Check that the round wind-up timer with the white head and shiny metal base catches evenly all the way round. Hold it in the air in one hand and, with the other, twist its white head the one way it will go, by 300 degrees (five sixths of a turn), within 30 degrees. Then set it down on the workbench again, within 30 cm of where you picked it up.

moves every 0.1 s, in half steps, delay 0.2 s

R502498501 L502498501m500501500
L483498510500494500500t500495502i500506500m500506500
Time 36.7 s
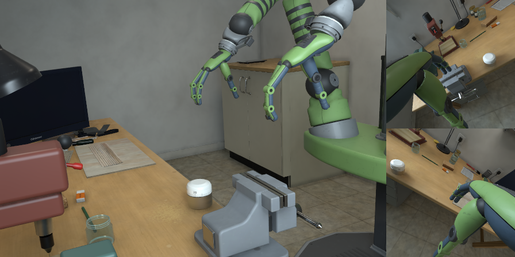C514 R516557556500600500408500461118t515472641i523610644m506610644e596466636 L551547444500600500592500539118t515527641i523390644m506390644e666467469

L456498523500484500500t500489502i500512500m500512500
L421500539500472500500t500489502i500512500m500512500
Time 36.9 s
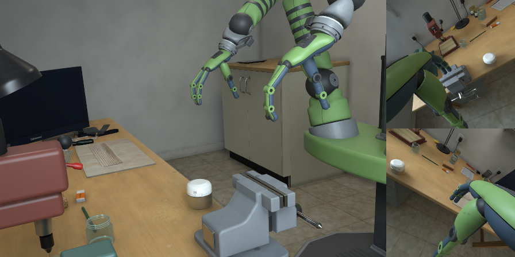C514 R516557556500600500408500461118t515472641i523610644m506610644e596466636 L550547444500600500591500541116t515525642i523394644m506394644e666467469

L397502550500464500500t500492503i500511500m500511500
L381506557499460502500i500505500m500505500
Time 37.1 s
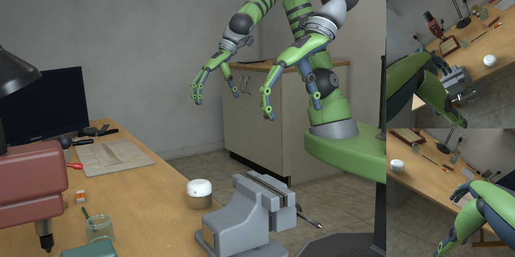C514 R516557556500600500408500461118t515472641i523610644m506610644e596466636 L544547447500600501588499548099t515517644i523402644m506402644e661467469

L376512559497458501500t500499500i500504500m500504500
L375520561497458501500t500498500
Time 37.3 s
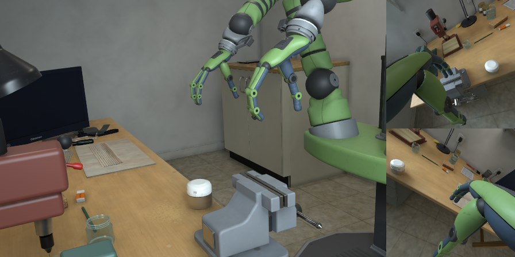C514 R516557556500600500408500461118t515472641i523610644m506610644e596466636 L534548452501600501582499558094t515515645i523406644m506406644e651468469

L376530559499456502500t500496498
L380544558499456502500t500497501i500503500m500502500
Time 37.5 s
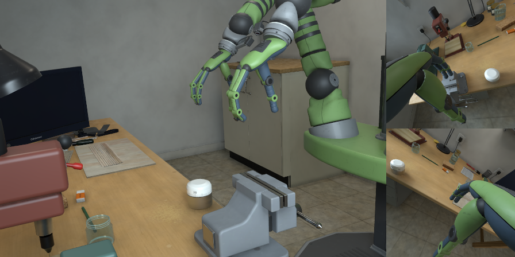C514 R516557556500600500408500461118t515472641i523610644m506610644e596466636 L523550457501600500574499567092t515514645i523408644m506407644e640470471

L386560554499456502500t500502500i501500500m501500500
L399576549499458502500t500498499i500499500m500499500
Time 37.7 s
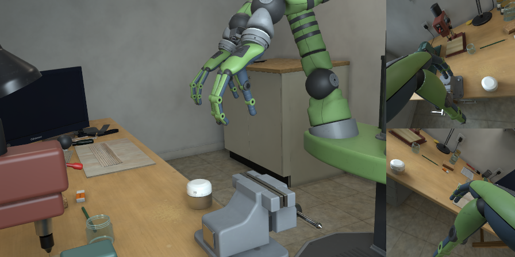C514 R516557556500600500408500461118t515472641i523610644m506610644e596466636 L513553461500600501565499576088t515512645i523409644m506408644e627474474

L413590542499458502500t500498497m500499500
L434594533499462502500
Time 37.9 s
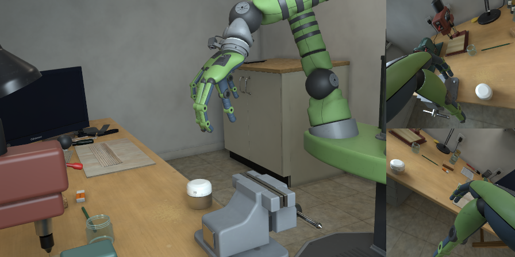C514 R516557557500600500408500461118t515472641i523610644m506610644e596466636 L507558464500600500558499582091t515514645i524408644m506408644e616478478

L451592525498468499500
L472570516498478499500
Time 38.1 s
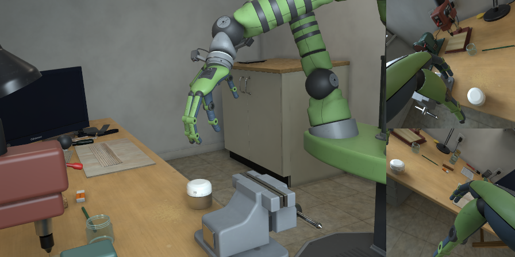C514 R516557557500600500408500461118t515472641i523610644m506610644e596466637 L500566468500600501548499588089t515512643i523408644m506407644e606484482

L486542507
hold
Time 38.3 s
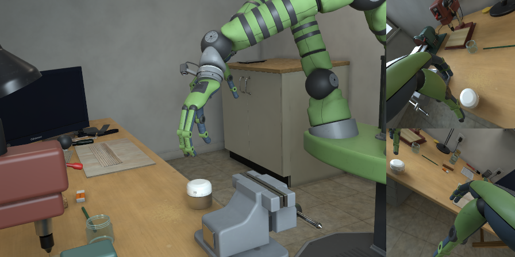C514 R516557557500600500408500461118t515472641i523610644m506610644e596466637 L497573469501600500541500591088t516510643i523408644m506408644e600488485

hold
hold
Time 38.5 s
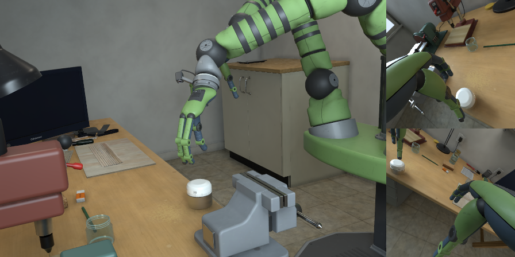C514 R516557557500600500408500461118t515472641i523610644m506610644e597466637 L496575469501600500539500592088t516510643i523408644m506408644e599489486

hold
hold
hold
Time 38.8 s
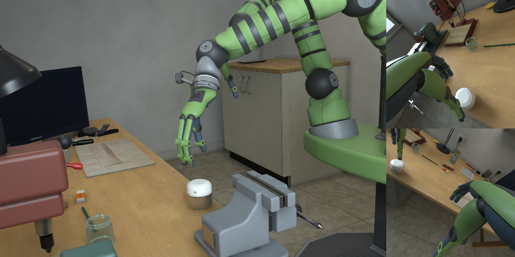C514 R516557557500600500408500461118t515472641i523610644m506610644e597466637 L496575469501600500539500592088t516510643i523408644m506408644e599489486

L504496500
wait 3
L502502501t500498500m500501500
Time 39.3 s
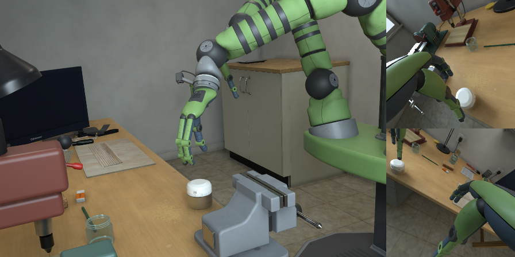C514 R516557557500600500408500461118t515472641i523610644m506610644e596466637 L496575469501600500539500592088t516510643i523408644m506408644e599489486

L502522501t500497501i500501500
L504546502t500494502i500504500m500502500
L504568502t499501500i500502500
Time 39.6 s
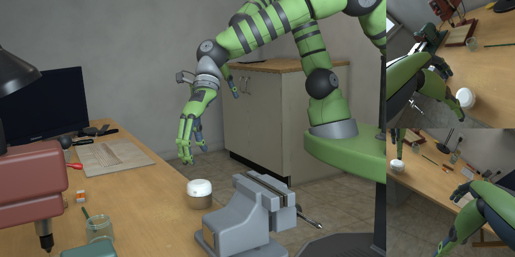C514 R516557557500600500408500461118t515472641i523610644m506610644e596466636 L496575469500600500539500592086t516509643i523408644m506408644e599489486

L502578501
L502578501
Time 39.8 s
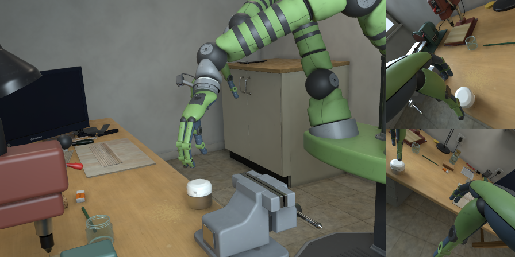C514 R516557557500600500408500461118t515472641i523610644m506610644e596466636 L496579470501600500539500592081t516506644i523410644m506409644e597490486

L502570501
L502556501
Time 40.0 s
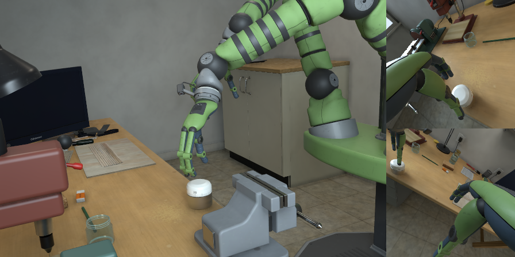C514 R516557557500600500408500461118t515472641i523610644m506610644e596466637 L496588470501600500539500592084t515509643i523410644m506409644e595492487

L504544502
L502526501
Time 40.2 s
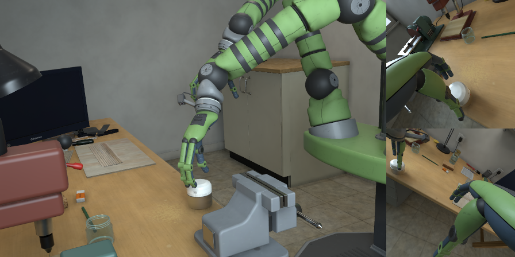C514 R516557557500600500408500461118t515472641i523610644m506610644e596466637 L496592470501600500539500592084t515509643i523410644m506409644e594494487

hold
hold
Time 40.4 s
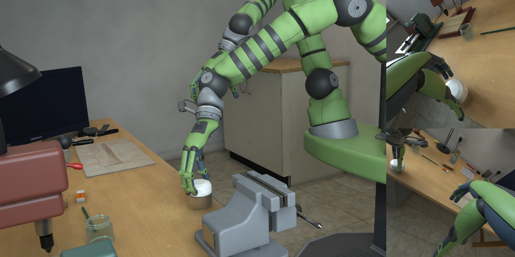C514 R516557557500600500408500461118t515472641i523610644m506610644e596466637 L497596470501600500539500592084t515509643i523410644m506409644e593495487

hold
hold
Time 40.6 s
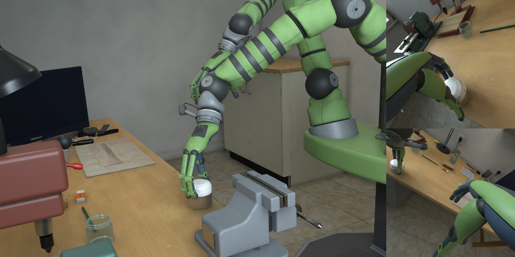C514 R516557557500600500408500461118t515472641i523610644m506610644e596466637 L496597470501600500539500592084t515509643i523410644m506409644e593495487

Rt500505502i500495500m500494500 L503500499t500497500i500505500m500505500
Rt500511502i500489500m500489500
Rt500512502i500488500m500488500 Lt500496501i500505500m500505500
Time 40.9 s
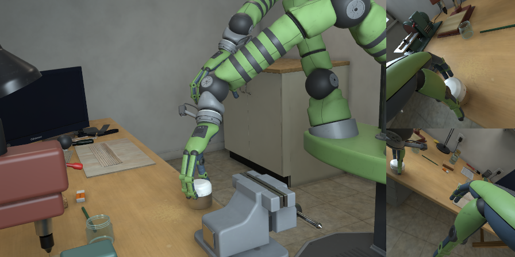C514 R516557557500600500408500461118t515473641i523609644m506609644e596466637 L496597470501600500539500592082t515508643i523411644m506411644e593495487

Rt500508503i500488500m500488500 L502500501t500495501i500505500m500505500
Ri500495500m500495500 Lt500495501i500505500m500505500
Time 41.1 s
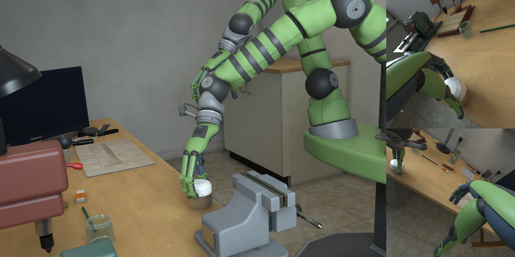C514 R516557557500600500408500461102t515483643i523600644m506600644e596466637 L497597470501600500539500592076t515505644i523415644m506414644e593495487

Ri500496500m500496500 Lt500501500i500505500m500505500
Rt500502500 Lt500502500i500501500m500501500
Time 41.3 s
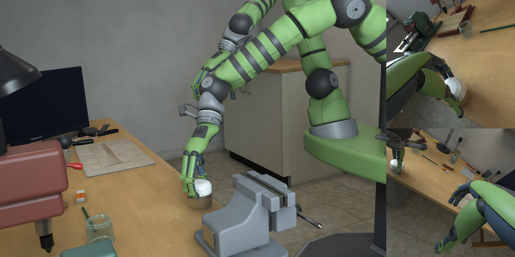C514 R516557557500600500408500461094t515485645i523594644m506594644e596466637 L497597470501600500539500592069t515503644i523418644m506418644e592495487

Rt500503497 Lt500489502i500506499m500503499
Rt500503501i500499500 Lt501476504i499512498m500506498
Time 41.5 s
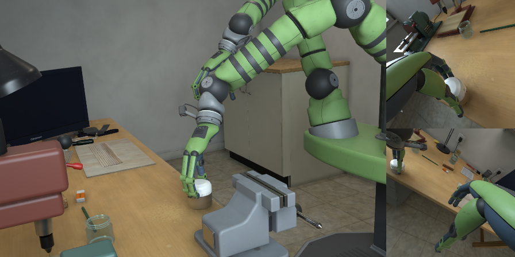C514 R516557557500600500408500461092t515486645i523593644m506593644e596466637 L496597470501600500539500592070t515504644i523419644m506419644e592495487

Rt500508502i500496500m500498500 Lt501468504i498518497m500509498
Rt500502500i500499500m500499500 Lt501475503i498517497
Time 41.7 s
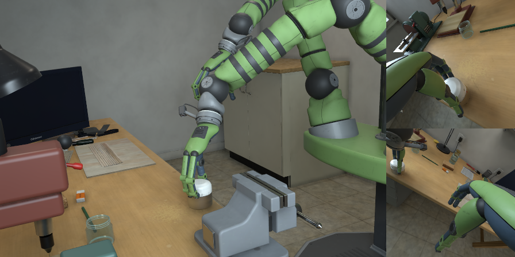C514 R516557557500600500408500461089t515488646i523592644m506593644e596466637 L497597470501600500539500592063t515498646i523420644m506419644e592495487

Rt500503499i500497500m500498500 Lt501474503i498520496m500512498
Rt500500497i500502500m500501500 Lt502473502i498521495m500513497
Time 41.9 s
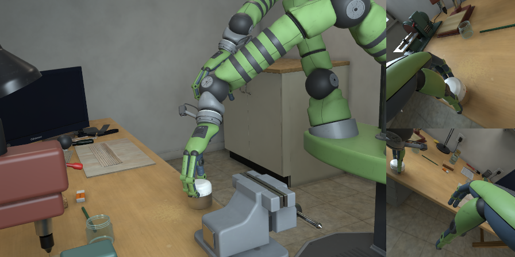C514 R516557557500600500408500461086t515490646i523590644m506592644e596466637 L496597470500600500539500592062t514497646i523420644m506419644e592495488

Rt500500497
hold
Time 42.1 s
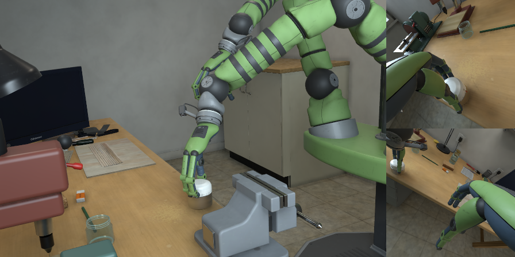C514 R516557557500600500408500461085t515491644i523591644m506592644e596466636 L496597470500600500539500592061t514496647i523420644m506420644e592495488

R501498498t500499499 L501496498502498501500
R496498490493498501500 L503478499502492501500
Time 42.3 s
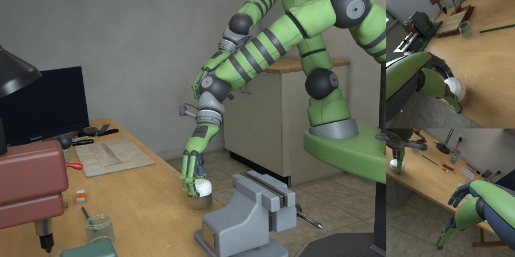C514 R516557557500600500408500461087t515490643i523592644m506592644e596466636 L496597470500600500539500592061t514497646i523420644m506420644e592495488

R487498479486496503500 L501456498502484501500e505494498
R479496467479494504500 L501434498501472503500e506494502
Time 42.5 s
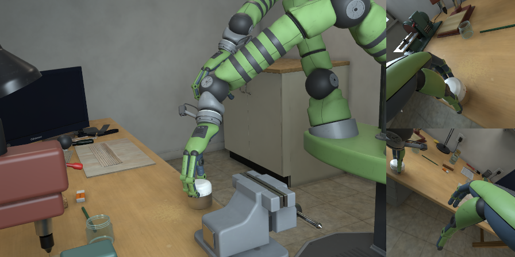C514 R515557556500600498408499460088t515489643i523592644m506592644e596466636 L497596470500600500537499593061t514496646i523420644m506420644e593495487

R471496460474494504500 L501426498501464503500
R468496452470494505500 L503428499505456504500
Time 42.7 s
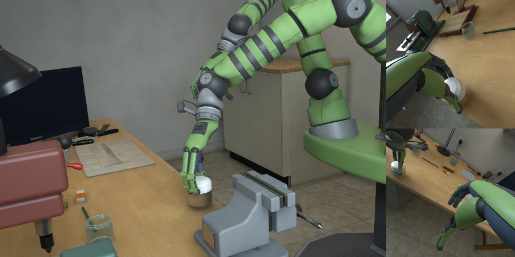C514 R513557553499600492409496459088t515489643i523592644m506592644e596466636 L496590470500600501530499596061t514496646i523420644m506420644e593495487

R466496451467494506500 L503430499508454508500
R467496449467492506500 L503436497511454509500
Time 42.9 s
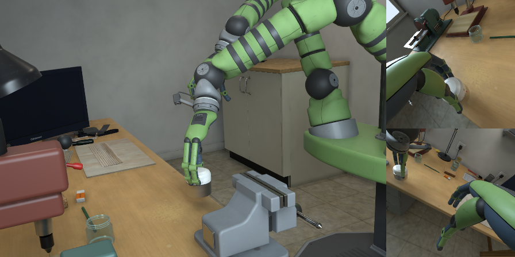C514 R511557549498599486410493458088t515489643i523592644m506592644e594466635 L496586469499600501521499598061t514496646i523420644m506420644e593494488

R467496449467492506500 L502440494512454512500
R468498448467492506500 L503444493515456511500
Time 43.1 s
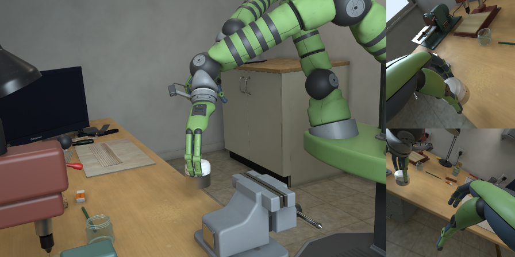C514 R508556544497597475411486457088t515489643i523592644m506592644e592467634 L496580469495600505504496600061t514496646i523420644m506420644e593494489

R468498448467492506500 L504448491517456511500
R470498448465492505500 L506452492519458512500
